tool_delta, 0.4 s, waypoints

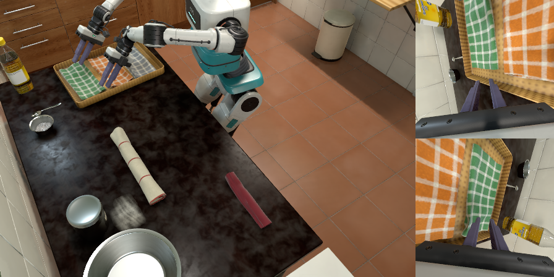R -637 1067 1394, -53 72 -45, -55 -70 -47, 26. L -472 1068 1225, -53 72 -45, 54 69 47, 26. Base. Camera 1897, 0 77 64, 100 0 0

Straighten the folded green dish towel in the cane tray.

R461472470549494509504 L543510495452505510500 B500500500
